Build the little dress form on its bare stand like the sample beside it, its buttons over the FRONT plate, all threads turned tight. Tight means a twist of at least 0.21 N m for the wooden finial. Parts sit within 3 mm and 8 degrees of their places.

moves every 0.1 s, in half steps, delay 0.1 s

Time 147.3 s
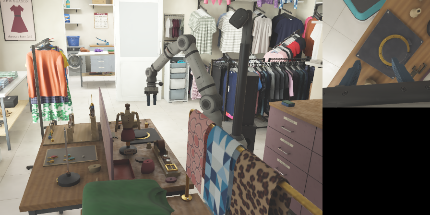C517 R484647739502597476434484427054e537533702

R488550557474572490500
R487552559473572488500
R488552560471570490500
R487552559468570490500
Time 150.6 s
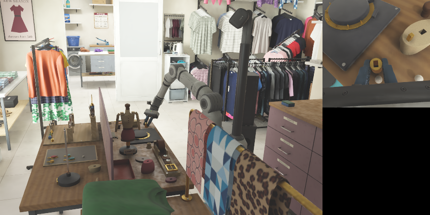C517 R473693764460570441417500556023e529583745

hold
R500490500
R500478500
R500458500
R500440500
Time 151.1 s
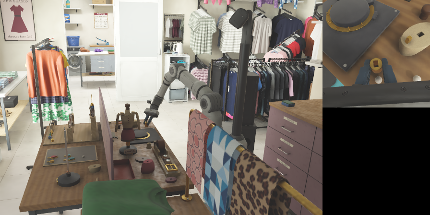C517 R473688764460571441417500556023e529580744

R500444500
R501470499
R500494500500500500500
hold
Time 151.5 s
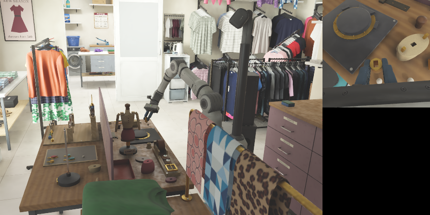C517 R473681764461571441417500556023e530574742

hold
R509492490
R523484475
R547484451
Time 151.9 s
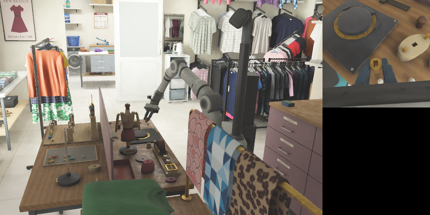C517 R475680762460571441417500556023e531571741

R572496428
R585506413
R587508409
R576506420499498499500
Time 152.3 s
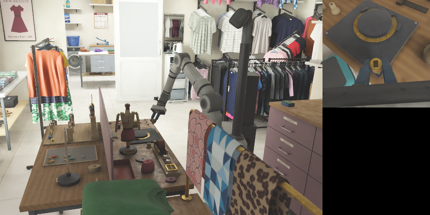C517 R491680745460571442417499556023e538560737

R558506439
R535504465
hold
hold
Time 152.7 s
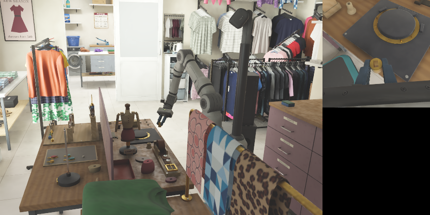C517 R499681737461571441417500556023e541556735

R500500500
hold
R500494500
R500480500e500480500
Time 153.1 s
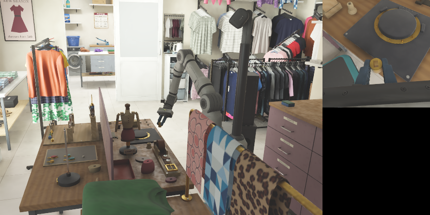C517 R499681737461571441417500556023e541556735

R500464500e500462500
R500450500e501450499
R500446500e503448494
R500448500e503450494
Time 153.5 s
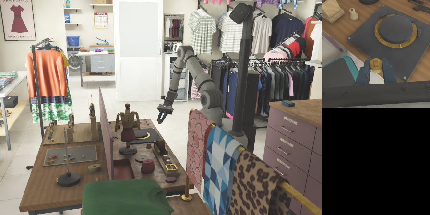C517 R499672737461571441417500556023e541547735

R500456500e501456499
R500460500e500460500
R500466500e499464504
R500480500e497476506
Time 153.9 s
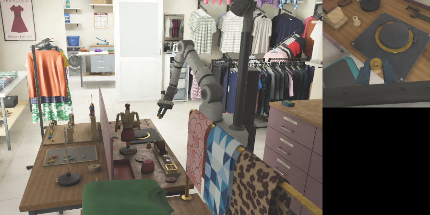C517 R499663737461571441417500556023e541539735

Re497490506
R500500500
hold
hold
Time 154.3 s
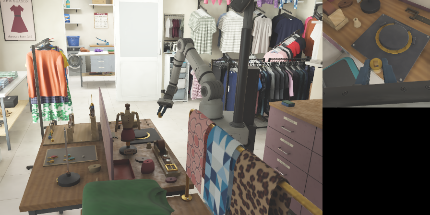C517 R499663737461571441417500556023e541538735

hold
B500500497
B501500490
B502500478
B503500464
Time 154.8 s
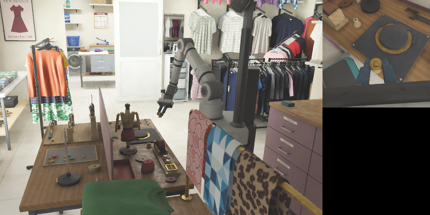C517 R499662738460571441418500557023e541538736

R501500501 B504500451
R501500501500502500500 B505499439
R501500501 B506499428
B507498418
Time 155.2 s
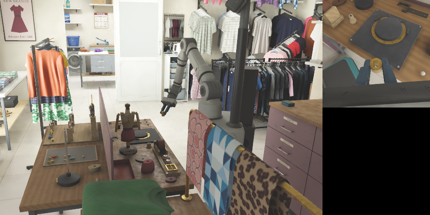C517 R507663748453571447425500566023e548538741

R501498501 B508497407
B509497398
R501500501 B509496392
B510494388
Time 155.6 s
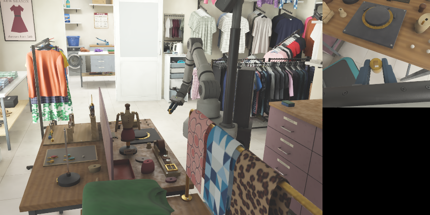C517 R523662763444571457440500580023e562538748

B512492386
B511492390
R499500501 B508494394
B509491397
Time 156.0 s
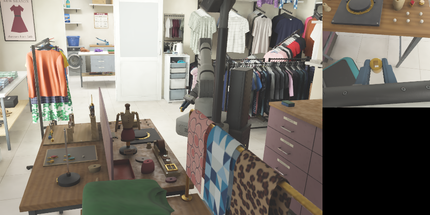C517 R548662777434571474463500593023e582538752

B511486408
B508490417
B506491419
R500494492 B508486431
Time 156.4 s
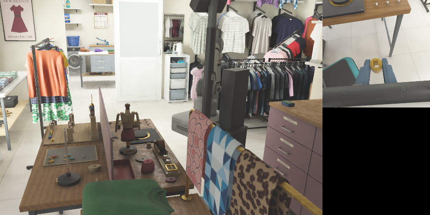C517 R573661784430571491487500599023e600538753

B506486442
B503488448
B503486456
R500500503 B502483470
